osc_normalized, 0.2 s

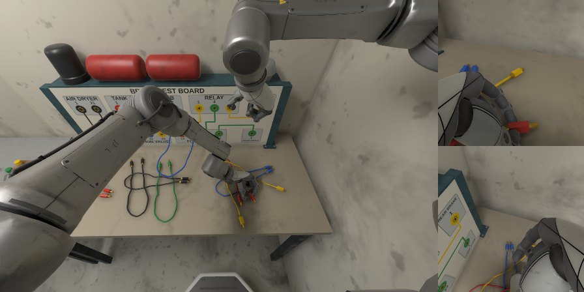R 555 -82 402, 44 36 -82, 0 -92 -40, 36, tips 13 14 126, 16 86 127, 7 47 80, -11 44 71. L 476 -145 4, -49 -31 -82, -57 82 2, 0, tips 18 -40 122, 23 -64 124, 7 -47 77, -11 -44 68. Base. Head -1 47. Camera 135 -3 702, 68 -1 -73, -1 -100 0

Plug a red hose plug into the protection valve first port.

[0.002, 0.002, -0.001, 0.000, 0.000, 0.000, 0.31, 0.000, 0.000, 0.000, 0.000, 0.000, 0.000, 0.000, 0.000, 0.000, 0.000, 0.000, 0.000, 0.001, 0.001, 0.024, 0.000, 0.000, 0.000, 1.00, 0.000, -0.006, 0.000, 0.000, 0.000, 0.000, -0.001, -0.001, -0.017, 0.000, -0.001, -0.018, 0.000, 0.000, 0.000, 0.000, 0.000]
